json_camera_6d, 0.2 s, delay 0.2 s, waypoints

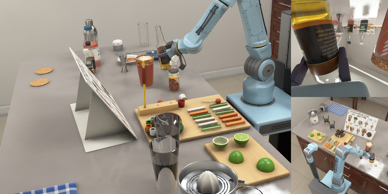R 77 -207 1794, -74 21 64, -41 62 -67, 60. Base. Camera 714, -8 -90 -43
{"arm": {"position": [0.077, -0.207, 1.794], "rotation": [0.539, 0.756, 0.372, -0.408, 0.621, -0.669], "gripper": 0.060}, "base": [0.000, 0.000, 0.000]}

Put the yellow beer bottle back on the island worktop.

{"arm": {"position": [0.084, -0.197, 1.785], "rotation": [0.403, 0.892, 0.205, -0.581, 0.423, -0.696], "gripper": 0.045}, "base": [0.000, -0.001, 0.000]}
